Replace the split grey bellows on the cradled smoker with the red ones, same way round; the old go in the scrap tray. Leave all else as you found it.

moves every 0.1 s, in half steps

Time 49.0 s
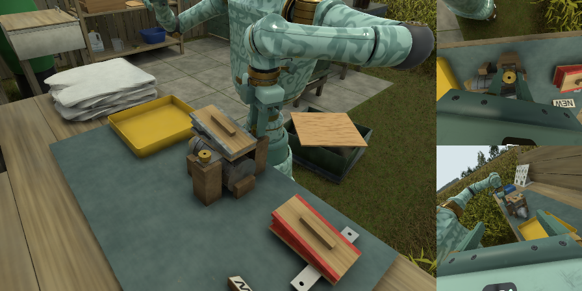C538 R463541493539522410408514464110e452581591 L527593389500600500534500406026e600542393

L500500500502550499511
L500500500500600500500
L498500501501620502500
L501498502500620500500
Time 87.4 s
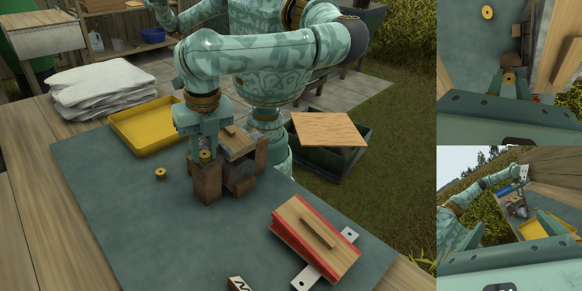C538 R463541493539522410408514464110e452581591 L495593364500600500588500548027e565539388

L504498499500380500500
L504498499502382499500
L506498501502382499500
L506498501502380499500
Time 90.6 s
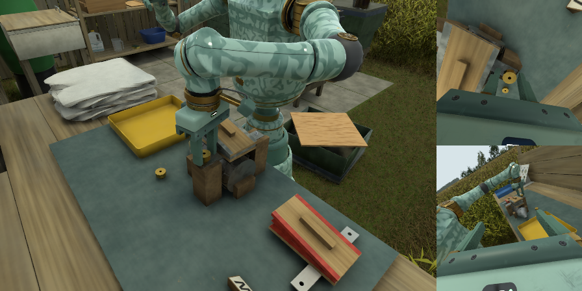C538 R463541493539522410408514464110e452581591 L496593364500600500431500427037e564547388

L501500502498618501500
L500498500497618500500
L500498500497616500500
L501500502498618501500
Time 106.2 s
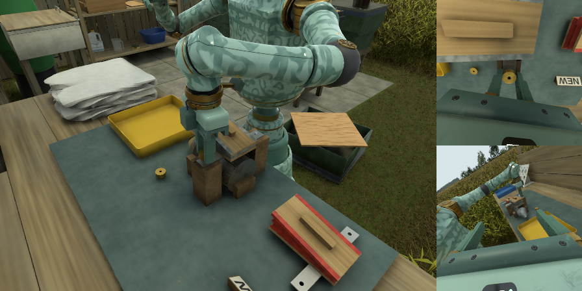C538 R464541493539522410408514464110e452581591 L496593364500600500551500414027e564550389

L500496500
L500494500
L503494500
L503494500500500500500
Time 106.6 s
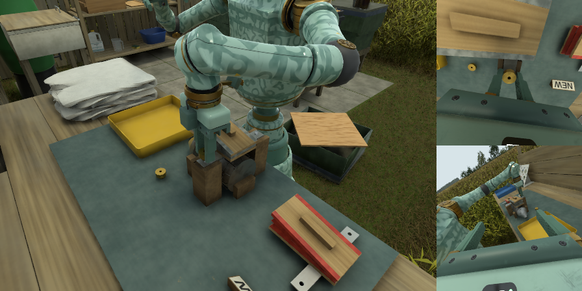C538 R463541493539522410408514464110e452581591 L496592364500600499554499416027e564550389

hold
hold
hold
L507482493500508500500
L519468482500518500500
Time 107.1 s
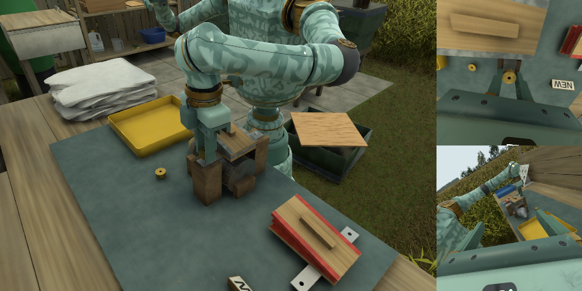C538 R463541493539522410408514464110e452581591 L496591364500600500552499415027e564549389

L540484460500538500500
L558516440500558500500
L562542435500570500500
L555556442497572500500
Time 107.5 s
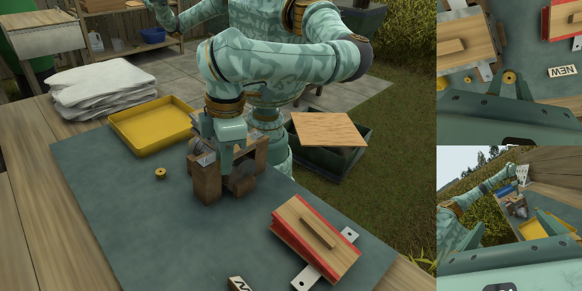C538 R464541493539522410408514464110e452581591 L507593353500600501517500401027e570547388

L544566452497574500500
L539574461498572501500
L530582469498566501500
L521582478497558500500
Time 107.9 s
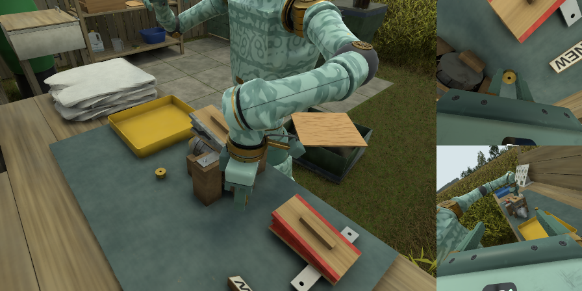C538 R463541493539522410408514464110e452581591 L515609344500600500465500406027e573551388

L511570488497544500500
L504552495498528501500
L502536499
L501524502
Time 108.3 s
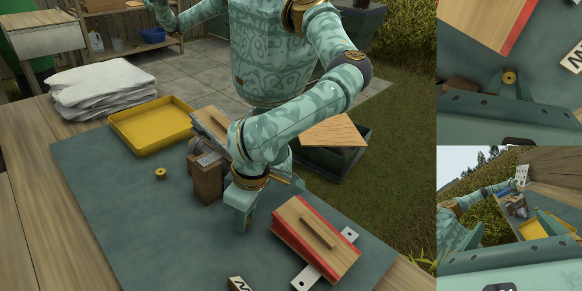C538 R463541493539522410408514464110e452581591 L517622342500600500444500417027e572556389

L501512502500500500500
hold
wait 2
L500500500
hold
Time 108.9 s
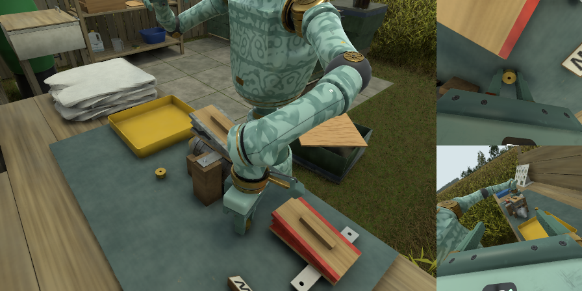C538 R464541493539522410408514464110e452581591 L517623342500600500444500417027e572556389

hold
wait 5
L500500500500500500515
hold
hold
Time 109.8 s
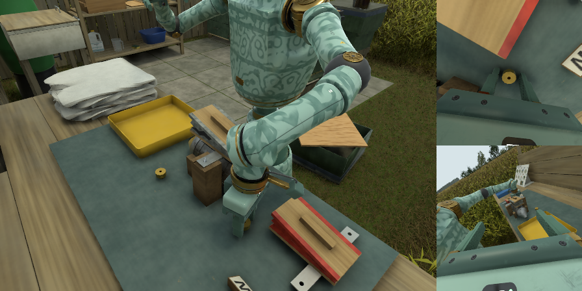C538 R463541493539522410408514464110e452581591 L517623342500600500444500417042e572556389

hold
L501494502
L501478502
L501460502
L501440504504504502500
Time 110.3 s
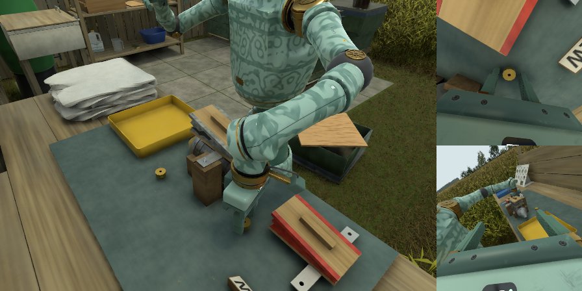C538 R463541493539522410408514464110e452581591 L517619342500600500444500417042e573555389

L498422511507506507503
L494404526514512512500
L490396546520516518500
L485398566523518523500
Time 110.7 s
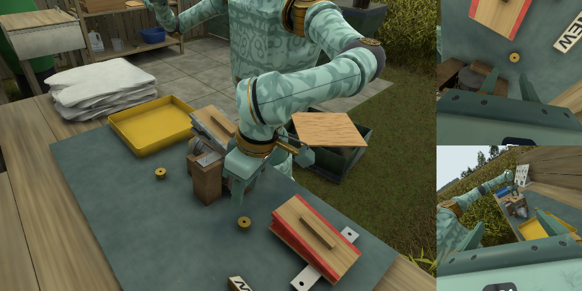C538 R463541493539522410408514464110e452581591 L515599347491599509438502422045e577548388

L482406583524520524500
L482416596524520524500
L481428601523518523500
L482444596519516521500
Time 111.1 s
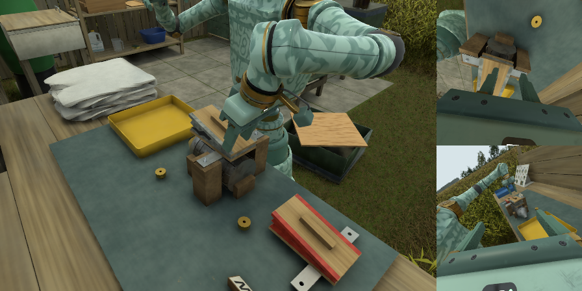C538 R464541493539522410408514464110e452581591 L511581366477593527427502431045e585545389

L485458584514512517500
L489472561510508510500
L491484540507504507500
L495494521
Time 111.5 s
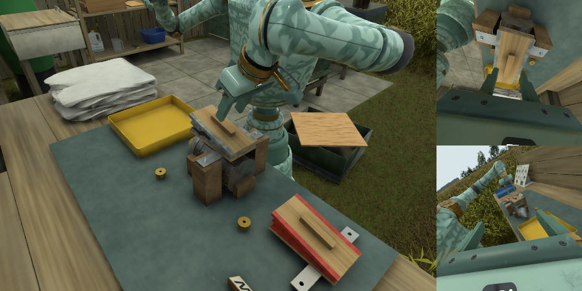C538 R464541493539522410408514464110e452581591 L508575380470589535423500436045e589544390

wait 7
L500500500
hold
hold
L500502500
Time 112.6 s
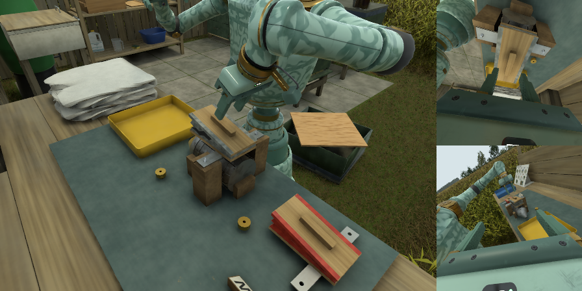C538 R463541493539522410408514464110e452581591 L508575380470588536423500436045e589544390

L500518500500502500500
L499534498501502502500
L497538502
L495534506503502500500
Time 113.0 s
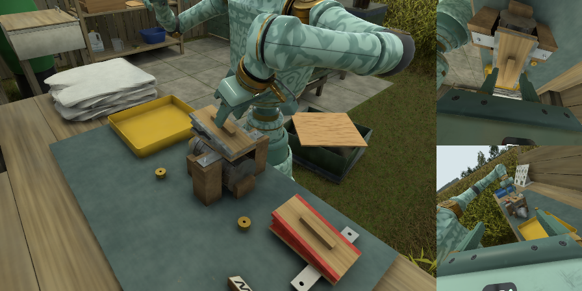C538 R463541493539522410408514464110e452581591 L507581380470588537422500437045e590545390

L494528509
L494520509
L496512505
L500504503
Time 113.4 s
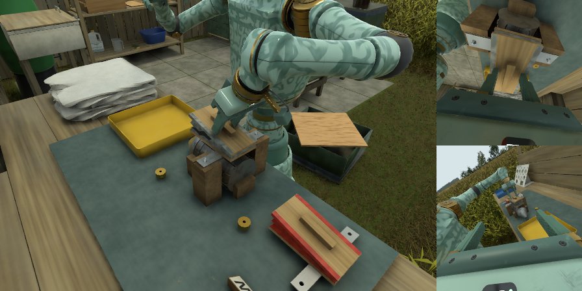C538 R463541493539522410408514464110e452581591 L506586382470588538422500438045e589546390

hold
hold
L500498500500500500462
hold
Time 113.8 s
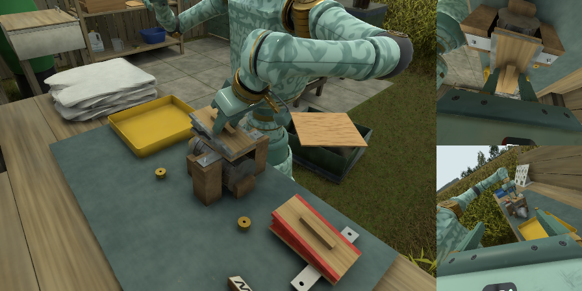C538 R463541493539522410408514464110e452581591 L506586382470588538422500438024e589546390

hold
hold
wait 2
L501490502
L500478503
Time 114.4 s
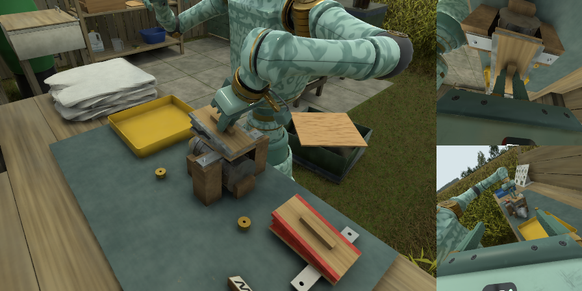C538 R463541493539522410408514464110e452581591 L506585382470588538422500438015e589546390

L496466505
L489462515
L465466541
L441474568
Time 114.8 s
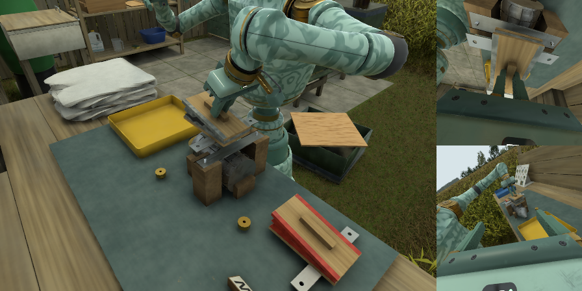C538 R464540493539522410408514464110e452581591 L501578388470588538422500438015e586546389

L425492584500498500500
L419508591
L418520592500500500500e426518498
L419526591e423518502
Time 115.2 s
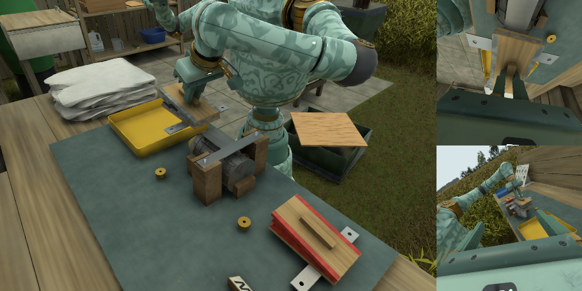C538 R464541493539522410408514464110e452581591 L483580407471588537422500437015e572549388

L419532591500500500500
L420538588499498498500
L422544587
L425548584
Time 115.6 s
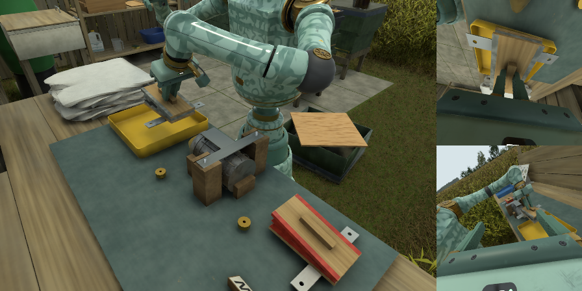C538 R463541493539522410408514464110e452581591 L466589426472589536423501437015e554555391

L434550573
L446548559
L466544539500500500500
L483534521
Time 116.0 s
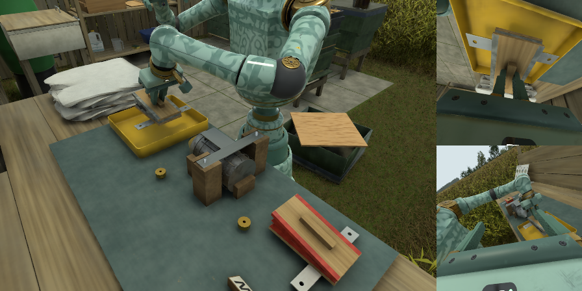C538 R463541493539522410408514464110e452581591 L456599437472589535423501437015e541561396

L495518506
hold
hold
hold
L503522500
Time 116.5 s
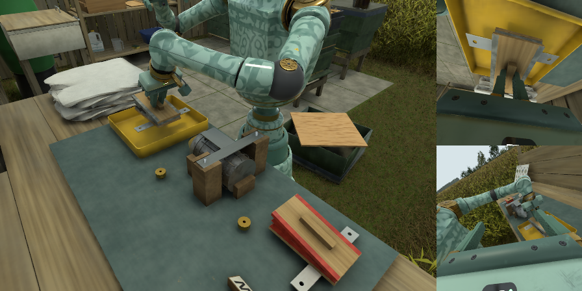C538 R463541493539522410408514464110e452581591 L455600437472589535423501437015e540562397

L504544502
L501552502
L500546500
L500534500
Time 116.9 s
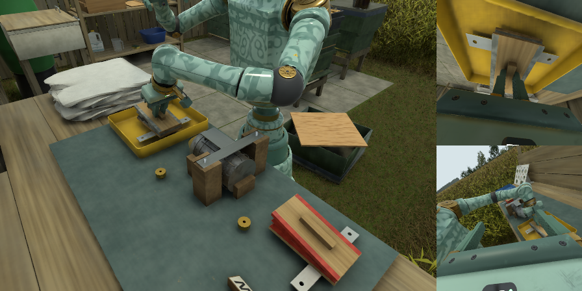C538 R463541493539522410408514464110e452581591 L456610437472589536422501437015e541567398

L503522500
L503512500
hold
hold
L500500500500500500500
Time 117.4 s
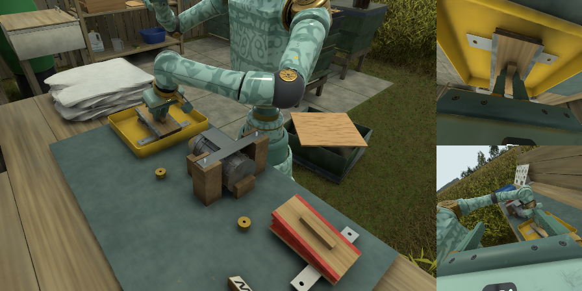C538 R464541493539522410408514464110e452581591 L456613437471589536423500437015e542569398

hold
hold
hold
L500498500
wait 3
L501498502500500500530
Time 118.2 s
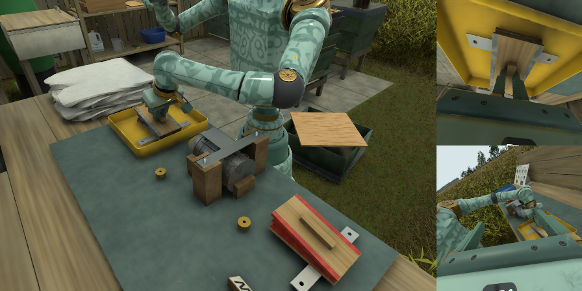C538 R463541493539522410408514464110e452581591 L456613437471589536423500437018e542569398

hold
hold
hold
hold
L503490500499500498500
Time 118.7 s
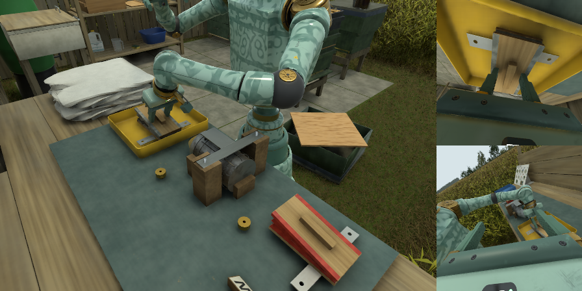C538 R463541493539522410408514464110e452581591 L456612437471589536422500437045e542569398

L503476500
L507456495499500498500
L512438489499500498500
L530432469495500496500
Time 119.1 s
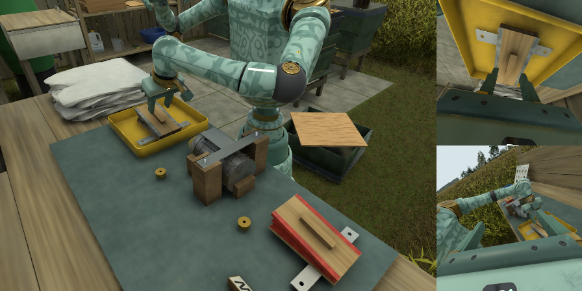C538 R463541493539522410408514464110e452581591 L457602436472590535423500437045e542564397

L552438442494500495500
L568450423494500495500
L577464412493500493500
L581478409493500493500
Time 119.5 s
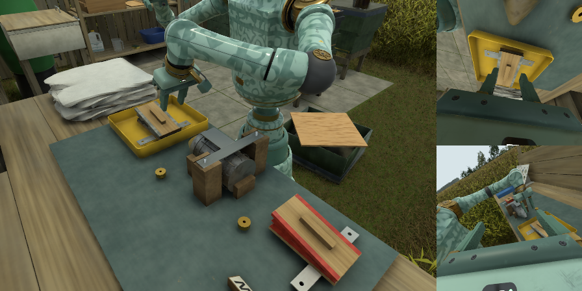C538 R464541493539522410408514464110e452581591 L472592419476592530423500436045e554555391

L581486409490502492500
L582490408490502492500
L583494405490500492500
L581498407489500491500
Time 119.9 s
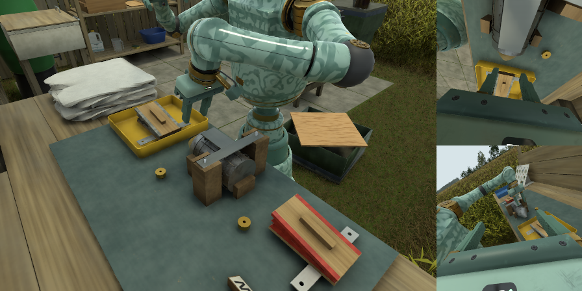C538 R464541493539522410408514464110e452581591 L490591399480595523423500437045e571550388

L581500407489500491500
L581502407490500490500
L581506407489500491500
L580506405489500491500
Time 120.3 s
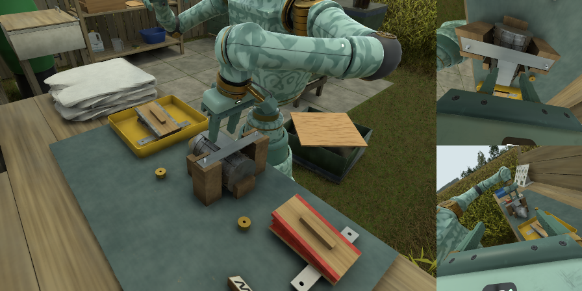C538 R463541493539522410408514464110e452581591 L507591379487598516423500437045e583546389

L582506404489500491500
L581508407489500491500
L581512407489500491500
L581512407490500492500
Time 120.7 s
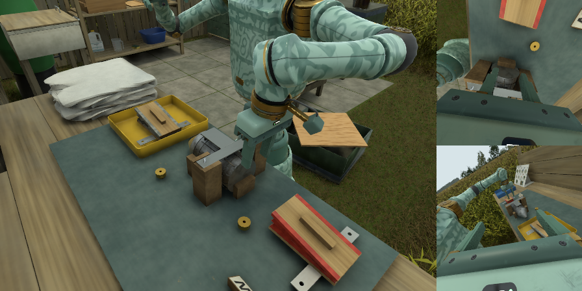C538 R464541493539522410408514464110e452581591 L524593359493599509422500437045e591544390

L580512405490500492500
L580514405490500492500
L578518409490500492500
L572518415491500494500
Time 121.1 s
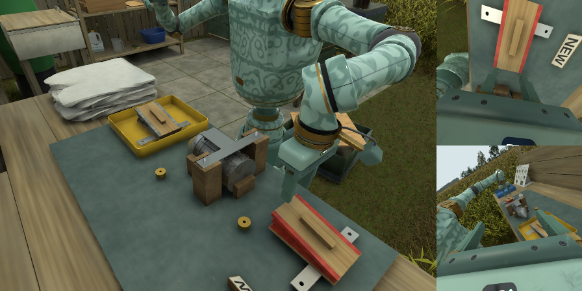C538 R463541493539522410408514464110e452581591 L542596339498600503422500437045e593544391

L562518425492500496500
L548518442495500496500
L531516461495500496500
L517512479
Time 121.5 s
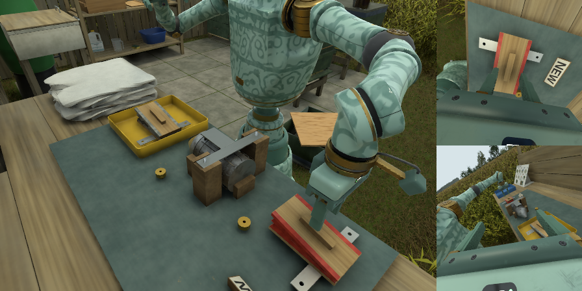C538 R463541493539522410408514464110e452581591 L551600328500600500422500437045e590545390

hold
L502500499
hold
hold
L502516499
